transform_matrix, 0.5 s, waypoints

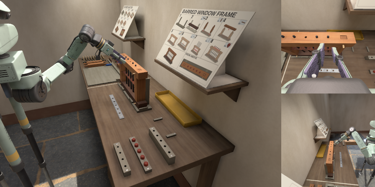R 716 91 314, 74 0 -68, 0 -100 0, 22. Base. Camera 444 -871 622, 33 81 -48, 93 -38 0
matrix: 0.676 0.000 0.737 0.716 0.000 -1.000 0.000 0.091 0.737 0.000 -0.676 0.314; gripper: 0.022
base: 0.000 0.000 0.000

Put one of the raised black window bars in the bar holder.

matrix: 0.901 -0.019 0.433 0.757 -0.018 -1.000 -0.005 0.091 0.433 -0.004 -0.901 0.316
